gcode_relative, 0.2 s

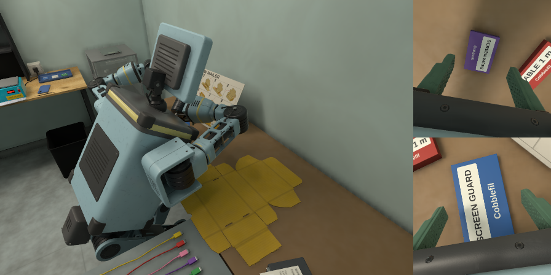R 389 219 52, 30 49 -82, 85 -53 0, 105. L 381 517 91, 1 0 -100, -9 -100 0, 75. Base. Camera -180 -787 783, 48 66 -59, 80 -60 -3

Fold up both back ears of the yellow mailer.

T1 G91 G1 X-0.4 Y-18.3 Z37.8
